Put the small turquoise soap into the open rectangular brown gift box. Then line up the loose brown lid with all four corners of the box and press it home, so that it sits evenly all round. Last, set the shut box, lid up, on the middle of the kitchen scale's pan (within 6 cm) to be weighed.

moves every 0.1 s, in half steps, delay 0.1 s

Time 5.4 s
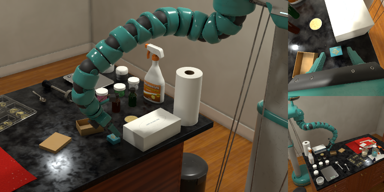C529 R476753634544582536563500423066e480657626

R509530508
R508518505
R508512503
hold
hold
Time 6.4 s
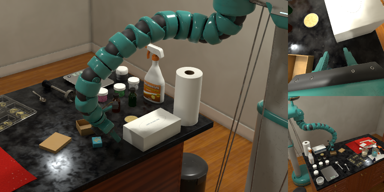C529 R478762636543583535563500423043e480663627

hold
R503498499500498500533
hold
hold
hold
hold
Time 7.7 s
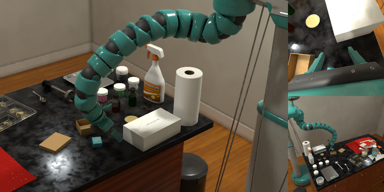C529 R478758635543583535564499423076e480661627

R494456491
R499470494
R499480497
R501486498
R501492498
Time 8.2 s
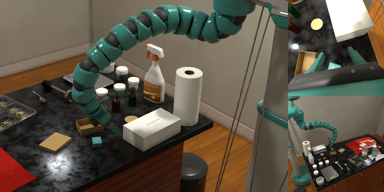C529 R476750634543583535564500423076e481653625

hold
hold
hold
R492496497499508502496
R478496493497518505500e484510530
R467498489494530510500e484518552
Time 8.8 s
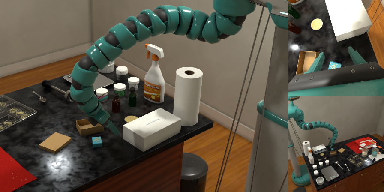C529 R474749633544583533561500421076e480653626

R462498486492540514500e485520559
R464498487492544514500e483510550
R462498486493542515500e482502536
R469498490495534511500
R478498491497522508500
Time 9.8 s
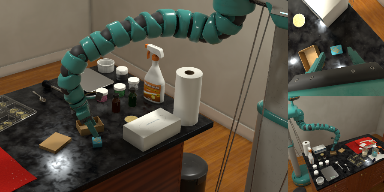C529 R460749629540591509521500402072e474655639

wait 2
R504510500500500500494
R506524501
R509538501
R511544502
R509538501
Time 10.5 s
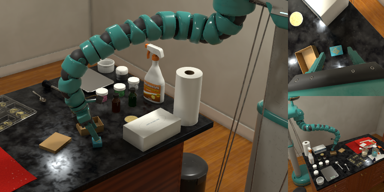C529 R460754629541591509521500402072e474660639

R506526501
R506516501
R506510501
R504504500
hold
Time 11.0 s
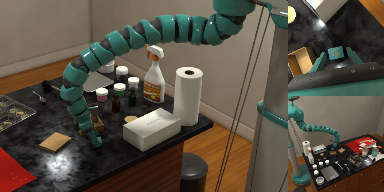C529 R462762629540591509521500402066e474665639

hold
R503498499499500502477
hold
R504498500500500500500
hold
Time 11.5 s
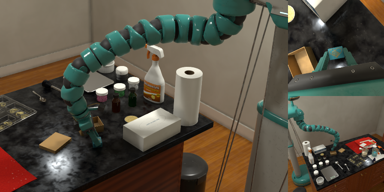C529 R462762629540591508521500402046e474665639

R504498500500500500496
hold
hold
R503498499
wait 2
R503480499500502500500
R503462499500508500500
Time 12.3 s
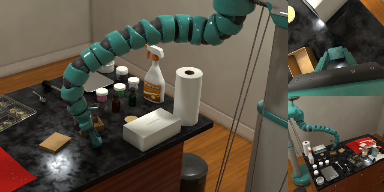C529 R462762629540591508521500402046e474665639

R501446506500528500500e499456528
R497440512500548500500e500458549
R492448524500562500500e510480579
R489460533498568499500e513496596
R489476540498572499500e517504598
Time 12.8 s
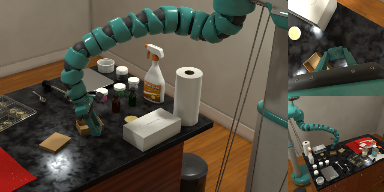C529 R460749633540592494484501401046e475655648

R485488543498572499500e517502591
R484496542499570502500e518496577
R484498544499570502500e516490569
R484498549500566500500
R484500549500560500500
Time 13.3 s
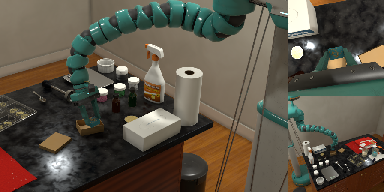C529 R456748645528591470428500431046e480653670

R486500541502546501500
R493500534502532501500
R495498523502518501500e507506526
R496496514499510502500
R499498506499504502500
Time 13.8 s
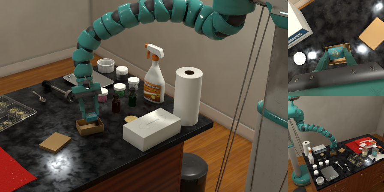C529 R452748654517591463409500458046e483651680

hold
hold
R503496499
hold
R503502502
R500516504e499526513
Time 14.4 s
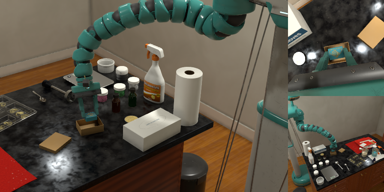C529 R452748654517591463409500459046e483652681

R497528505499502502500e502544520
R500540504e503550518
R502542504e498544511
R502534501e497534505
R503524499e496526502
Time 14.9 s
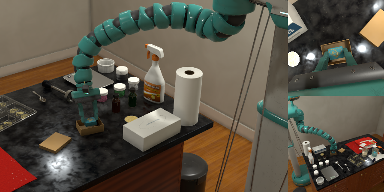C529 R451757655516591462409500459046e483662683

R503512499e499514502
R502506501e498510503
hold
hold
hold
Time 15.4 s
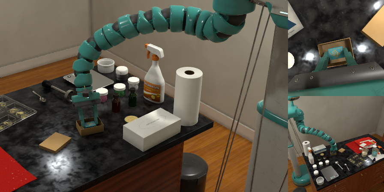C529 R451760656516591462409499459046e483664683

hold
R504498500500500500510
R504498500500500500507
hold
R503496499
hold
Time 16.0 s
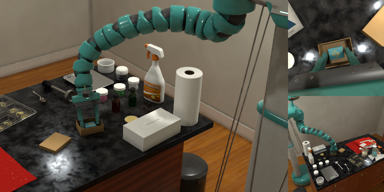C529 R451761656516591462409499459055e483664683

hold
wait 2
R503480499
R500460496500502500540
R484440481503512502540
R463432461506524501540
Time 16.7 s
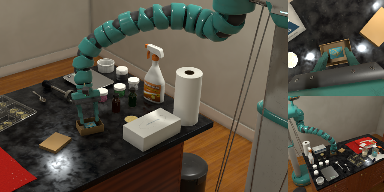C529 R450754654514592463407499463053e483657682

R444450442509542501540e482456446
R432474432513560501540e482478435
R430492431516568501520e480492426
R435498434514568500500e477500427
R436504436514566500500e471512425
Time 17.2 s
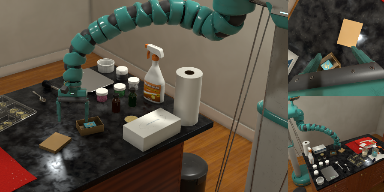C529 R432747637497596471401501513096e478650664

R441508440513558498500e469520429
R456516454510544499500e474532444
R473522471507530500500e483532463
R489520488504516500500
R501516498502508501500
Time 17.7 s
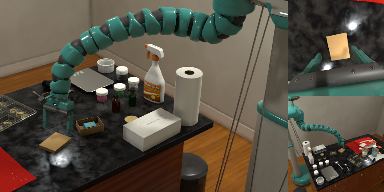C529 R422750627491598481411501546096e473655652

R505510503
hold
hold
R500512500502500501497
R497524501
R496538500500502500500
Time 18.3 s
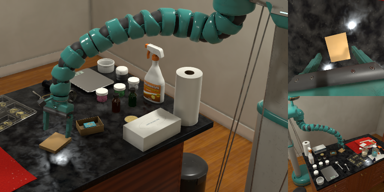C529 R421753627490598482412500548096e472657651

R492542502
R496538500
R501528498
R502516501
R503510499
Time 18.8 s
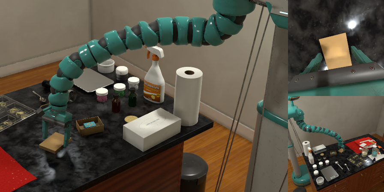C529 R420764627490598482413500549093e471669650

hold
R504500498
R503500499
R503500499500500500483
hold
hold
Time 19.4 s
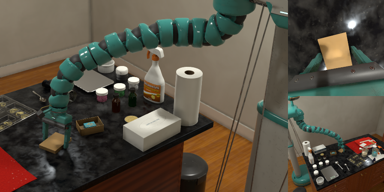C529 R420765627490598482413500549093e471670650

hold
R503500499
hold
hold
R503500499500500500496
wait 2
R503484499500498500505
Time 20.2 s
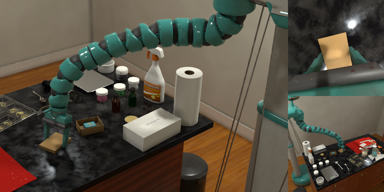C529 R420765627490598482413500549079e471670650

R504466500500494500500
R508450503500476500500e504478517
R512444507500456500500
R517448515498442499500
R521454523498436499500
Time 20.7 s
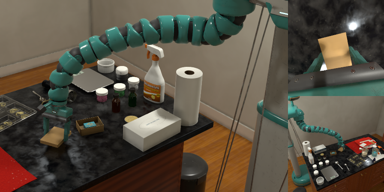C529 R421757628493598481406500533079e472664652

R525466528498432499500
R528478534498432499500
R531488533498432499500
R531492533500432500500
R528494534500432500500
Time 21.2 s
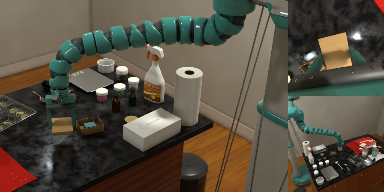C529 R427750635506598480403500474079e474666660

R531498533500432500500
R528500534500432500500
R527498536500432500500
R530498535500432500500
R530498535500432500500
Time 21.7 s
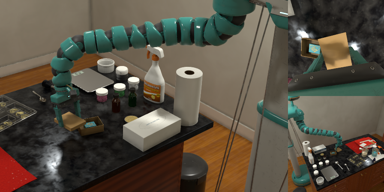C529 R434750644516598486437499422079e475666663

R530498535501432498500
R528498539503434499500
R530500540502434501500
R532500539500434500500
R530498542500438500500
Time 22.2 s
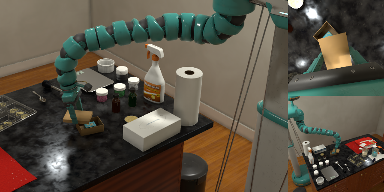C529 R442751656521598500500500400079e477660665

R527498540500446500500
R528500531500460500500
R520498524500472500500
R513496517500482500500
R508498510500490500500
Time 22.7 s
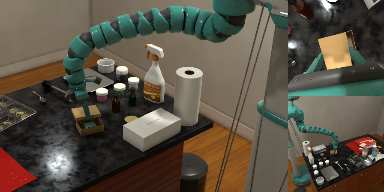C529 R447751664519598508537500407079e481657668

hold
R503498502
hold
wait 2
R503500483497500493500
R505502470493502489500
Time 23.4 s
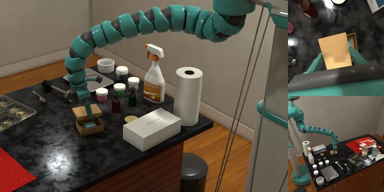C529 R448751665519598508541499409079e481658668

R505504465493502489500
R508506472495502490500
R509510478496500491500
R508508486497500493500
R505510492
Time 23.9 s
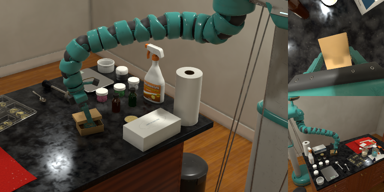C529 R449753658529596503540491409079e477664665

R506512494
R508510495
R509508496
R511504497
R512500496
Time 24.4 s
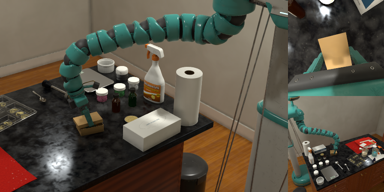C529 R450756657530595503540490409079e478665664

R514496497
R514496497
R509498494501500506500
R508502495504500512500
R504506498508500514500e510474485
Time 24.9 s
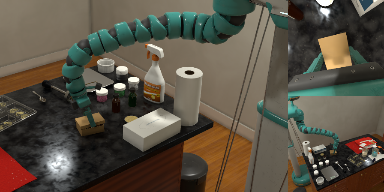C529 R452756656528596503540492409079e479663664

R503506502508500514500e502470478
R503508502506500509500
R501510503
R501510498
R502508501
